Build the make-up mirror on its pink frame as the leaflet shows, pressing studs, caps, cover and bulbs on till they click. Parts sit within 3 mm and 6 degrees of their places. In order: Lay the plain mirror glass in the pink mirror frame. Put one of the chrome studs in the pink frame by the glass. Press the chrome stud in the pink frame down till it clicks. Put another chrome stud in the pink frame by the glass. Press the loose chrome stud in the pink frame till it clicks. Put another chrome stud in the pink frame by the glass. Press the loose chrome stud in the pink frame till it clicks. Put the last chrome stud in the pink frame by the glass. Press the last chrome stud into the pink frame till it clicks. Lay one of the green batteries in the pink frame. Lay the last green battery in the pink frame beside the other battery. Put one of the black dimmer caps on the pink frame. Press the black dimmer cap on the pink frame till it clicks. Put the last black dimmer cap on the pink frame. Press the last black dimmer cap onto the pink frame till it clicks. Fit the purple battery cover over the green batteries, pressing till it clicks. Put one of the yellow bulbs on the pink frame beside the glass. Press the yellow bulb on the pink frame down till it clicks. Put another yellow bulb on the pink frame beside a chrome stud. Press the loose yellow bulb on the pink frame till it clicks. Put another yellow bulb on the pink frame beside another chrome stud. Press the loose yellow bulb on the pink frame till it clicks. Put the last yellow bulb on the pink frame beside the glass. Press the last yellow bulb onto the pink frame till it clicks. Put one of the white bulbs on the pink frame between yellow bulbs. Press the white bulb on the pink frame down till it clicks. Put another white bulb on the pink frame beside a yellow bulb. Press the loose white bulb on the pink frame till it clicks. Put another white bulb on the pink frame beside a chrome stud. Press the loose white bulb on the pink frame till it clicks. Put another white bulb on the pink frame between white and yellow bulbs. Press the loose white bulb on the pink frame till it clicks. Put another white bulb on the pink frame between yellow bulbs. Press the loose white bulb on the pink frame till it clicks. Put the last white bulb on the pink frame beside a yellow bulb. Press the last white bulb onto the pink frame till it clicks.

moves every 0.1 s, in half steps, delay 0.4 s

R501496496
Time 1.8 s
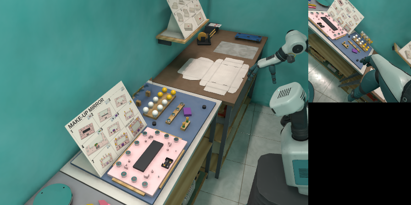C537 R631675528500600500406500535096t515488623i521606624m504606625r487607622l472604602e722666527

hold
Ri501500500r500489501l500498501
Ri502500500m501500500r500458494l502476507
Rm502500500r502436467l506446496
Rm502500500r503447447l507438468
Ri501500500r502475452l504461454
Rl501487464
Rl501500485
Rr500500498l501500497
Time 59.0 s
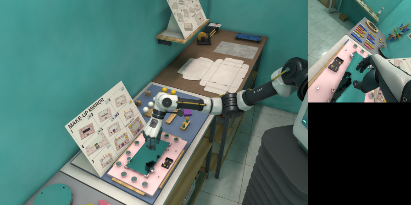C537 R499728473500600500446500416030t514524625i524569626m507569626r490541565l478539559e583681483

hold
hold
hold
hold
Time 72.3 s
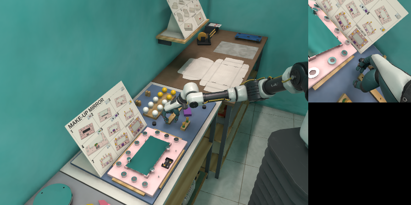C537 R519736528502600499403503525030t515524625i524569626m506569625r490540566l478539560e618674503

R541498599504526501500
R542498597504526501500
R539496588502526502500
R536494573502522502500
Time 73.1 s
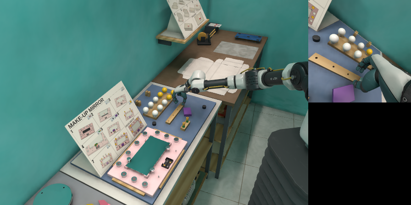C537 R534737570501600499419501558030t515524625i524569626m506569625r490540566l478539560e617664511

hold
hold
hold
R503494494
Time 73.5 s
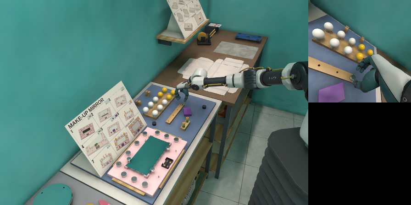C537 R537737577500600500423500564030t515524625i524569626m506569625r490540566l478539560e614663511

R503494492
R503492492
hold
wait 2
R501508496
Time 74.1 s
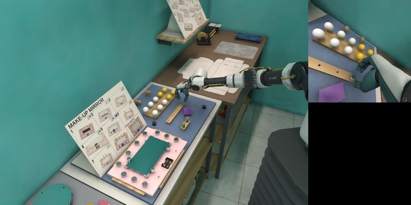C537 R537737577500600500423500564030t515524625i524569626m506569625r490540566l478539560e615663511

R501522496
R501528496
R501526496
R501518494
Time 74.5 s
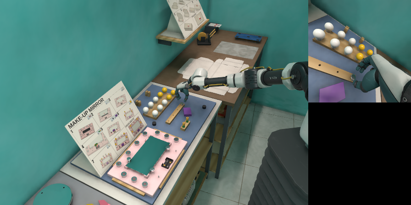C537 R538736577500600500423500564030t515524625i524569626m506569625r490540566l478539560e616663511

R503512492
R505502495
R503498494t500507500i500494500m500495500
hold
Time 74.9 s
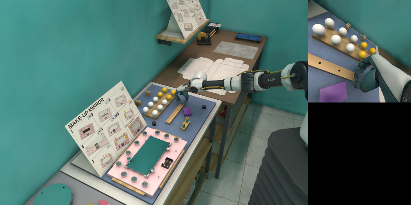C537 R537742577500600500423500564030t515524625i524569626m506569625r490540566l478539560e610666507

R503494496500502500500t500507500i500494500m500495500
R503494496t500506500i500493500m500494500
Rt500501500i500494500m500494500
Rt500501499i500493499m500499499
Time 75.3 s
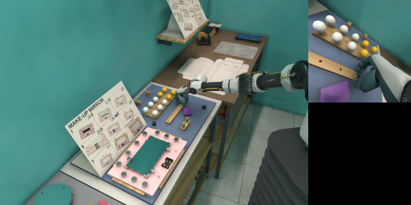C537 R537745577500600500423500564028t515525625i524568626m506568625r490540566l478539560e608667506

Rt500507498i499497499m500497498
Rt501513496i499496498m500495497r500500498l501500499
R501484492t502518495i498495498m499492497r500500497l501500497
R498464489t502516496
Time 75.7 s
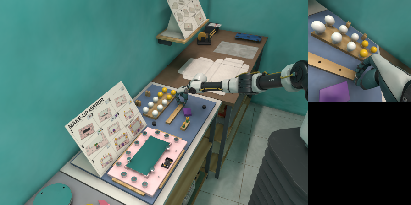C537 R537744577500600500424500565017t515530626i524560626m506564627r490540566l478539560e607667506

R481452470500494500500i498493497r500500497
R456456441500486498500i499492497m500494498r500500497l501500497
R438470416498482498500
R429478406498482500500r500500497
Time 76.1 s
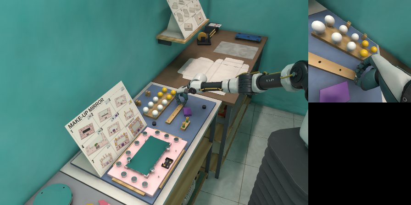C537 R537744577500600500424500565014t514532624i524560626m507564626r490540564l479539559e608667506

R430484404500482500500t502514496r500500497l500500498
R432486403500482500500l500500498
R434486401500482500500
R436486403498482502500r500501498l500501498
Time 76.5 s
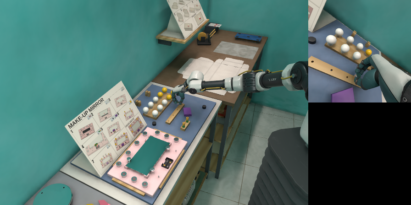C537 R529737567501600500419501558013t515533625i524560625m506562625r490540561l479539555e613666508

R436486401498482502500
R437488399500484500500
R437488399500484500500t503514496r499502499l500501499
R441490400500484502500
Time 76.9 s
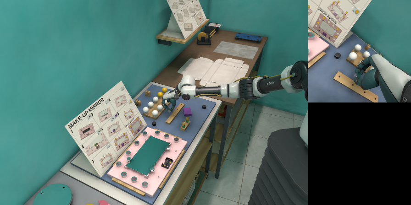C537 R515734547501600500412501548013t515533625i524559625m506562625r491540558l479539553e608672501

R443492400500484502500
R443494398502482500500
R446498403502482500500
R455508411500484502500
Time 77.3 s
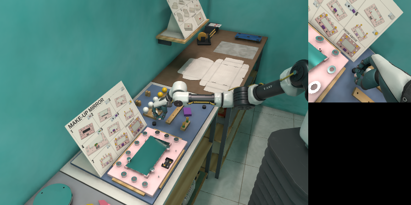C537 R501732527501600499407501536013t515533625i524559625m506562625r490541557l479540551e599678491

R468512431500488502500
R479510449500492500500
R489506472500494500500
R496504487
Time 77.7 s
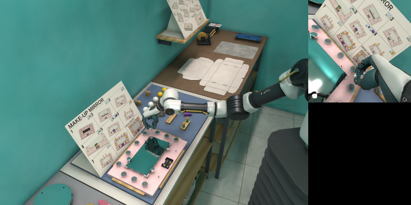C537 R488732506501600500403501524013t515533625i524560625m506562625r490542556l478541551e589680477

hold
hold
hold
hold
